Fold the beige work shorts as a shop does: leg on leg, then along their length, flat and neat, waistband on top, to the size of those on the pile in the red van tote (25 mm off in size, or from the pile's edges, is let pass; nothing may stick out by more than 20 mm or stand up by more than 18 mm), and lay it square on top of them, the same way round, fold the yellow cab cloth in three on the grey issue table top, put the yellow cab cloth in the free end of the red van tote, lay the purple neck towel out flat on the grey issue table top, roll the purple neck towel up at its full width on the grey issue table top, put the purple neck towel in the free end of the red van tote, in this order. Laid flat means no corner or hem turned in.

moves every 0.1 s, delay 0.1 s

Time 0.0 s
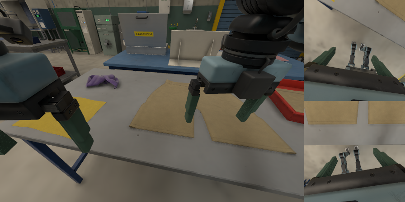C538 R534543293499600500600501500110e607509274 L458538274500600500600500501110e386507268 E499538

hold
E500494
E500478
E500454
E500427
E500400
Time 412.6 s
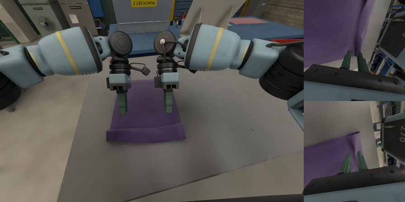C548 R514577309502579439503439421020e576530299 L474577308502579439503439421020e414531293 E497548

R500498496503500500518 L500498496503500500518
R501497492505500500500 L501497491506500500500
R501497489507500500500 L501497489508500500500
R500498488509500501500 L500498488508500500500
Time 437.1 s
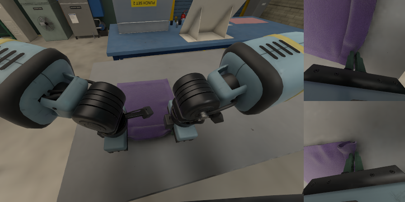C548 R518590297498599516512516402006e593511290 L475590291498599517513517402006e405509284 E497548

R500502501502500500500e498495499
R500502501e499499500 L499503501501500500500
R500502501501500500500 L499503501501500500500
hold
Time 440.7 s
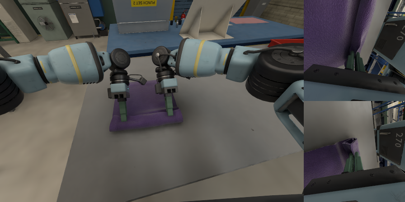C548 R517585311509568427508426433005e567533300 L473585305509568427509427433005e414534293 E497548

R500500501
hold
hold
hold
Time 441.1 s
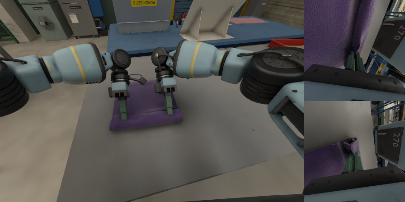C548 R516585312509566425508425435005e566534300 L473585306509565425508424435005e416535293 E497548

R500498499501500500500 L500498499501500500500
R501496498503500500500 L500496498503500500500
R501494497505500501500 L500494497505500501500
R501493495506500501500 L500493496506500501500
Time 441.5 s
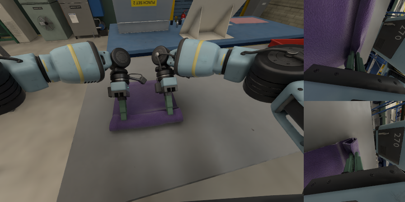C548 R517584311509568427508427433005e567533300 L473584306509568427508427433005e415533293 E497548

R500492494507500501500 L501491495507500501500
R501491494508500501500 L501491495508500501500
R501490494508500501500 L501490495508500501500
R501489494507500501500 L501489493507500501500
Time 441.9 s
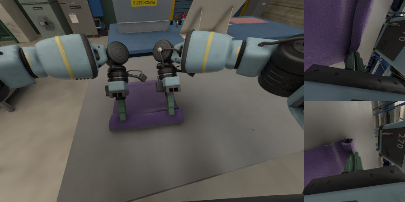C548 R517581309509576435509435425005e572528299 L473581304508576435509435425005e411528291 E497548

R501490493506500501500 L501490493506500501500
R501491493505500501500e510485495 L500491494505500500500
R501492495504500501500 L501492495504500500500
R500493496504500501500 L500493496504500501500e498489497
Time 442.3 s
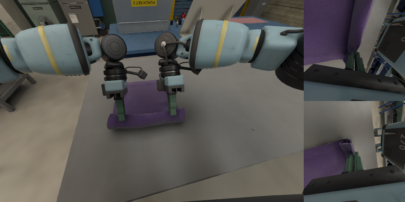C548 R517576306508581442510441420005e577522297 L474576301507581442510441420005e408524290 E497548

L500496498
hold
L500501500
R500500500
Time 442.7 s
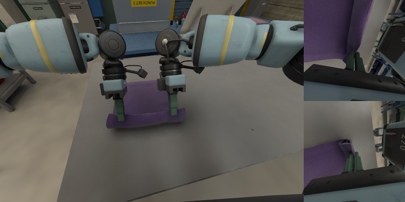C548 R517575305507583444510444418005e579519296 L474575300507583444511444418005e407521289 E497548

hold
hold
R500501502498500500500 L500501501498500499500
R500502504496500499500 L500502503496500499500
R499503506494500499500 L499503506494500499500
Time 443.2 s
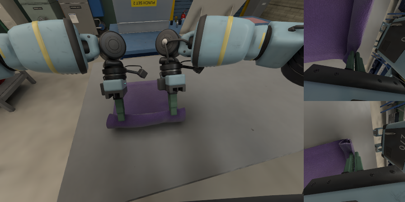C548 R517576306507581442510442419005e578520297 L474576300507581442510442419005e407522289 E497548

R499503506492500499500 L499503507493500499500
R499505507491500499500 L499505508491500499500
R499506509491500498500 L499506508490500499500
R498507510491500498500 L499507509491500499500
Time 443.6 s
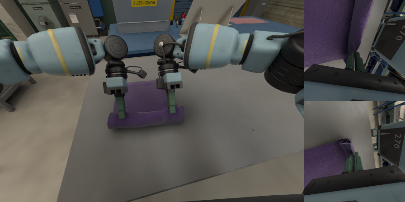C548 R517577309508574433509433427005e574525298 L473577303508574433509432427005e410526291 E497548

R498507510492500499500 L499507510492500499500
R499508510493500499500e481510502 L498508510493500499500
R499508509494500499500e480505501 L499508509495500499500
R499507508495499499500e479502500 L499507508496500500500
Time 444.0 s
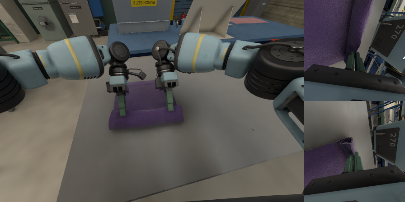C548 R516580313509566425508424435005e566530300 L473580308510566425508424435005e416532293 E497548

R499506506497500499500e480496500 L499506506496500500500
R500503504e488496500 L499504503
R500501502499500500500e495499499
hold
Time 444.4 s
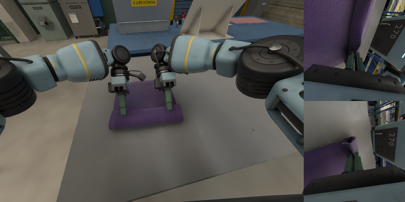C548 R516582315510562423508422438005e558530300 L472582310510562422508422438005e419536294 E497548

hold
hold
hold
R500497497 L501497498
R501493495 L501494496
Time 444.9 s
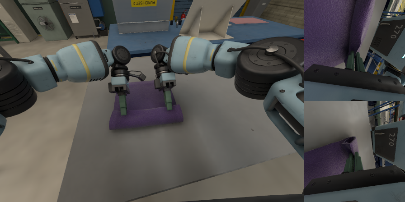C548 R516583316510562422508422438005e558530300 L472583310510562422508422438005e419536294 E497548

R501491493 L501491493
R501491491 L501491491
R502492489500500500500 L501492489e493490498
R502492487 L502492487e492490497
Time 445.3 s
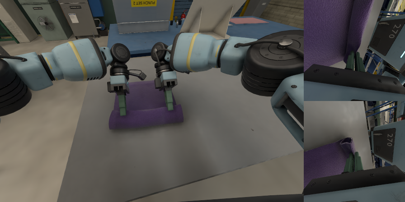C548 R516580313510562422508422438005e561527300 L473580307510563423508422438005e417534294 E497548

R502493485 L502493485
R502495483 L502494483
R503498482 L502498482
R503500482 L503500482499500500500
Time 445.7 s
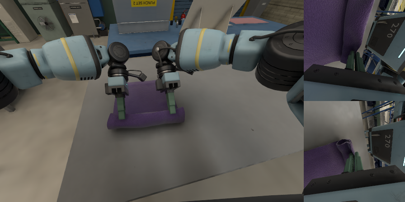C548 R517577306510563423508422438005e567523299 L474577301510563423508422438005e413531292 E497548

R503502484 L503503484
R502504486 L502505486
R501507489 L501507490
R501509493e502501500 L500509493
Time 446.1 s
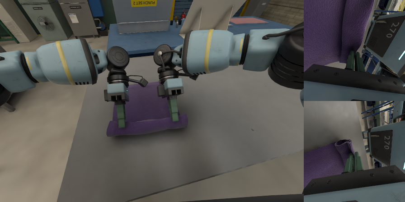C548 R518578299510562423508422438005e572521298 L475578294509562422508422438005e409531291 E497548

R501510496e500501500 L500510496e499503500
R500509498 L500509498e500501500
R500506499 L501505499
hold
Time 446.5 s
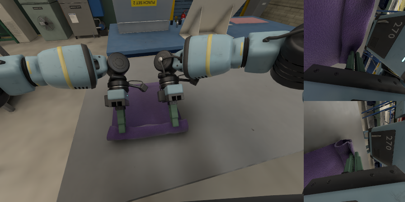C548 R518581297510562423508422438005e573521298 L475581292510562422508422438005e409532291 E497548

hold
hold
R500497500 L500497500
R500493501 L500494500
R500491501 L500491501
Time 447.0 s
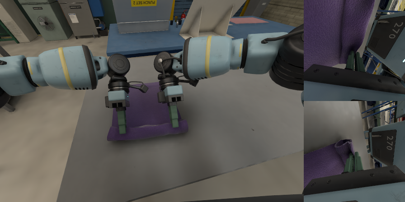C548 R518581297510562423508422438005e573522298 L475581291510562422508422438005e409532291 E497548

R500489501 L500489501
R500488502 L499487503
R500487504 L499487504
R499491507 L499491507
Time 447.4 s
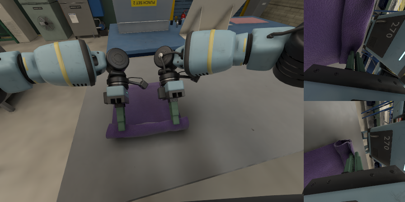C548 R518577297510562423508422438005e573520297 L475577292510562422508422438005e409530291 E497548

R498496510 L499496510
R498502514 L498502513e508500503
R498505516 L498505516
R498508515 L498507516
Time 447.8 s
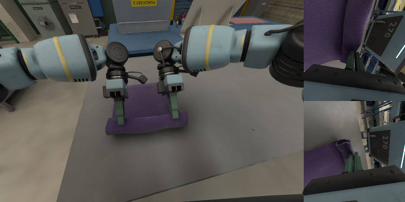C548 R518575302510562422508422438005e571520298 L474575296510562422508422438005e411529291 E497548

R498508514 L498509514
R498509513 L498510513
R498511512 L498511512
R498511511 L498511510
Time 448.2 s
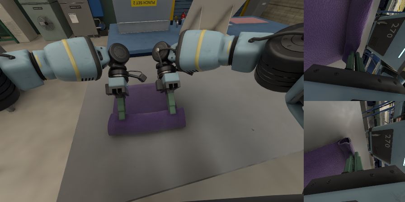C548 R517578308510562422508422438005e566525299 L473578303510562422508422438005e414532293 E497548

R499510509 L498509510
R499508509 L499508509
R499508508 L500508508
R499506507 L499506507
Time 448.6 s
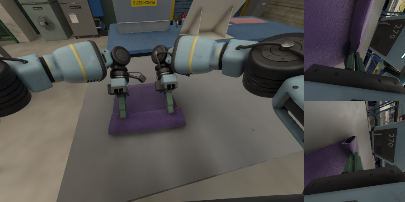C548 R517582312510562422508422438005e562529300 L473582307510562422508421439005e417535294 E497548

R499505506 L499505506
hold
hold
hold
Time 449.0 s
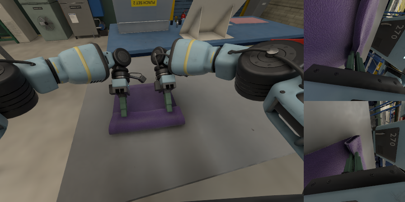C548 R516585315510562422508422438005e559532300 L473585309510562422508422439005e419537294 E497548

hold
hold
R500498498502500500500e504490499 L500498497503500500500e496492499
R501496495505500501500 L501496494505500500500
R501494493508500501500 L501494492507500501500
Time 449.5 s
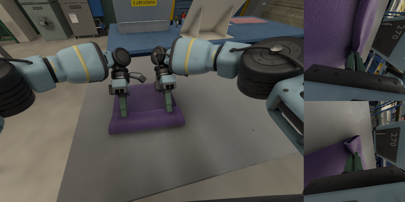C548 R516584314510564424508423436005e559530300 L473584308509564424508423436005e419536294 E497548

R501495491509500501500 L501495491508500501500
R501495490510500502500 L501495490510500501500
R502496489511500502500 L501496489511500501500
R502497489513500502500 L501497489513500502500
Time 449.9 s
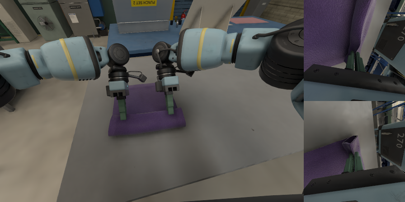C548 R517582310509574434510433426005e567522298 L473582304509574433509432427005e413530292 E497548

R502499488514500502500 L502498488514500502500
R502499488515500503500 L502499488515500502500e486478490
R502499487516500503500 L501500487516500502500e488477490
R502500487516500503500 L501500487517500502500e488481490
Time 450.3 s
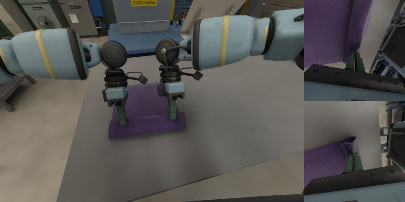C548 R517581305506587451511450414005e576513295 L474581299506587450511450414005e406523289 E497548

R502501487517500503500e521488490 L501500488517500502500
R502502488517500502500e520491491 L502501488516500502500
R502502488517500502500e517491491 L502502488516500502500
R501504488516500503500e516496493 L501504488517500503500
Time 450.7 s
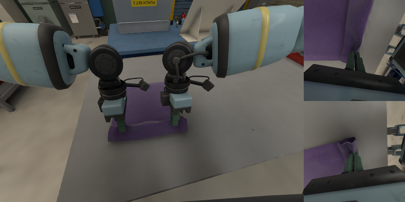C548 R518582300504597474512474404005e585506290 L475582294504596473512473404005e402515285 E497548

R501506488516500503500e515501495 L501506488517500503500
R502507489516500502500e513504497 L502507489516500502500
R502507490515500502500e510507499 L501507490515501502500
R501507491514500503500e508505499 L501507491514501502500
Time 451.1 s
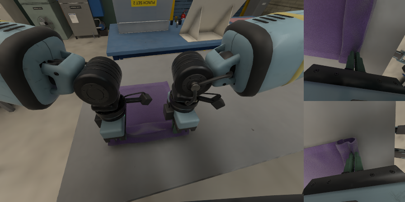C548 R519585295501600498513498401005e591506288 L475585289500600498513498401005e402508282 E497548

R501506492513500503500e504501499 L501507491513500502500e506497502
R501506492511500502500 L501507492511500501500e505506505
R501506494510500501500 L501506494510500501500e507504505
R501506495509500500500e496500502 L500506495509500501500
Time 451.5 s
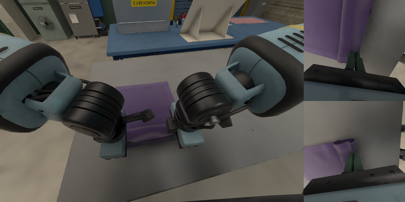C548 R519588291497599516512516402005e593507287 L476588285498599516512516402005e405507283 E497548

R501505496507500501500e499506503 L500505496507500502500
R500503498504500501500 L500503498504500501500
hold
hold
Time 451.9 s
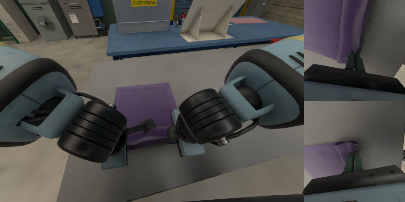C548 R519589290497597524512525404005e592508288 L476589284497597525512525404005e408506284 E497548

hold
hold
R501499497500500500527 L500499498500500500527
R500498495 L499498496
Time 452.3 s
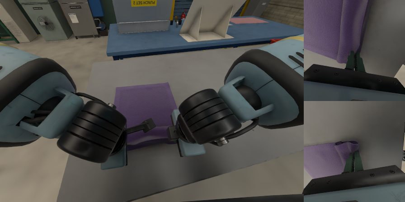C548 R519589290497597524512524404005e592508288 L476589284497597524512525404006e408506284 E497548

R500497495 L498496495
R500496496 L499495497
R500492497499500500500 L500492498499500500500
R500488498498500500500e505502499 L501489499498500500500e493503498
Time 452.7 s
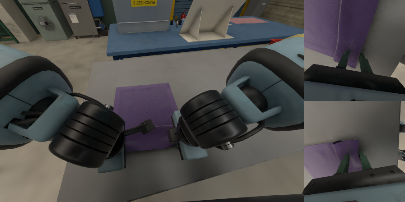C548 R519588288497597524512524404032e592507288 L475588282497597524512524404032e408505283 E497548

R500484499497500499500e508505499 L500484499497500500500e490507499
R500484500497499499500e506501498 L500483499496500500500
R500489500498500500500e504497497 L500489500
R500496500499500500500e501499499 L500496500
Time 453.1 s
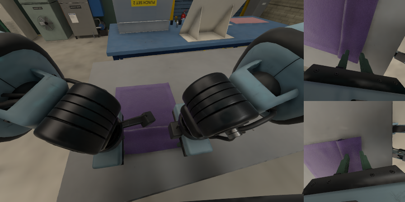C548 R519581287497598520513521403032e594507287 L475581282497598520512520403032e405506282 E497548

hold
R500500500 L500500500
R500499501 L500499500
R499494505499500500500 L500494505499500499500
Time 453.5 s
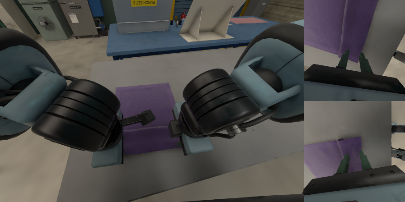C548 R519581287497598520513520403032e595507287 L475581282497598520512520403032e404505282 E497548

R498489511497500500500 L499489511497500499500
R497485516495500499500 L497485516495500499500
R497484520494500499500 L497485520494500499500
R496489525495500499500 L497489526495500500500
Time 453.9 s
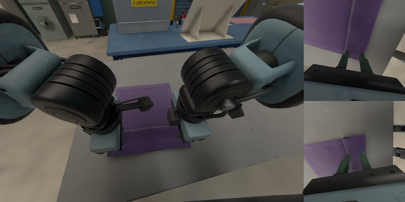C548 R519576293498599514513514402032e596507286 L475576287499599514512515402032e401506281 E497548

R496495530496500499500 L496494531496500500500
R495499536496500499500 L495498536496500500500
R494500541497500499500e488506507 L494500541497500500500e501508505
R493501545498500500500e485506508 L494501545498500499500e504507505
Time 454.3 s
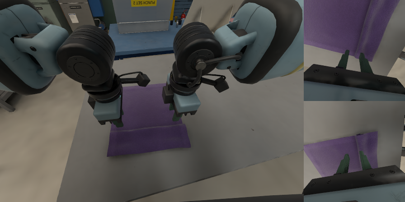C548 R517573306499600507513507401032e594509288 L473573301499600507512507401032e399509281 E497548

R493500548498500500500e482508510 L494501548498500499500e508508507
R493501551498501499500e478510511 L493501550498500500500
R492502552498501499500e474510511 L493502552498500500500
R492503550498500500500e471511511 L493502551498500500500
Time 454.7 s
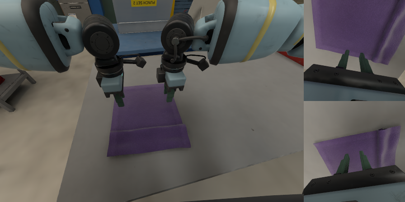C548 R514574327500600503512503401032e586513292 L470574322499600503512503401032e402512284 E497548

R493502549498500500500 L493502549
R494503546 L494503545499499500500
R493504543500500500500 L495504542
R494508538 L496508538
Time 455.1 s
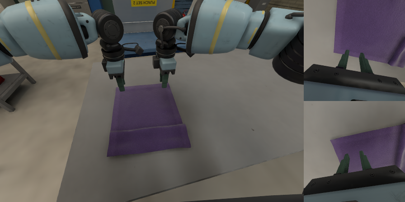C548 R512575347500600500512500401032e572518297 L467575342500600500513500401032e411518289 E497548

R494512534 L496512534e523512509
R495513529 L496513528e521510508
R496511523 L497511522e517509506
R498506513 L499505513e511505503
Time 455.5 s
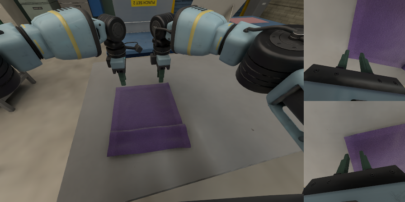C548 R510580361500600499512499401032e558525299 L466580355500600499513499401032e421523293 E497548

hold
hold
R500499500 L500500500
R500501501500500500503 L500501500500500500503
